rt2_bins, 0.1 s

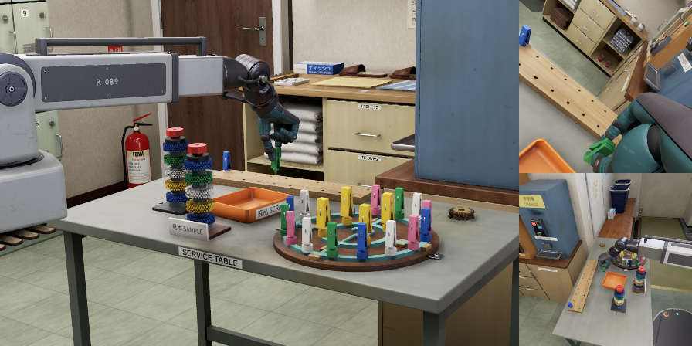R 728 68 123, 0 1 -100, 96 28 0, 0, tips 15 38 122, 16 64 122, 7 32 71, -8 28 65, -17 31 56. Base. Camera -477 -1365 542, 61 75 -24, 77 -63 -3

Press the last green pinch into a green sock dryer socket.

0 126 110 128 128 128 128 255 128 128 128 128 128 128 128 128 128 128 128 128 128 128 128 128 128 128
